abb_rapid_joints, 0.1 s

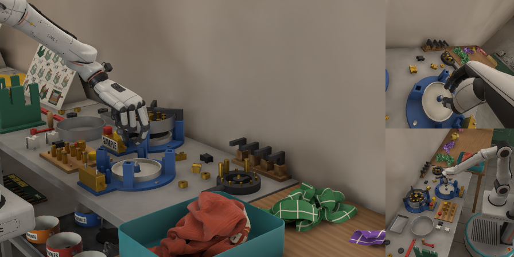R joints -13 6 119 -68 69 92, 563 -35 919, 4 -6 -100, 36 -93 7, 24, tips 21 44 176, 34 89 178, 9 89 178, -14 57 94, -31 55 85. Torso joints 437. Base. Camera -455 -1437 1513, 64 70 -31, 74 -68 -1
MoveAbsJ [-12.8,6.2,119.0,-68.5,68.7,91.6], vmax, fine, tool0;
g_MoveTo 23.8;
Set_thumb [21.3,43.9,176.3];
Set_index [33.9,88.7,177.6];
Set_middle [8.8,89.4,177.6];
Set_ring [-14.3,57.0,93.9];
Set_little [-30.6,55.5,84.9];
Set_torso [436.5];
Set_base [0.0,0.0,0.0];

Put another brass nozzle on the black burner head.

MoveAbsJ [-19.1,3.0,122.4,-67.2,70.0,91.8], vmax, fine, tool0;
Set_thumb [21.4,43.7,176.4];
Set_middle [8.8,89.5,177.6];
Set_ring [-14.3,56.9,94.0];
Set_little [-29.7,55.7,84.1];
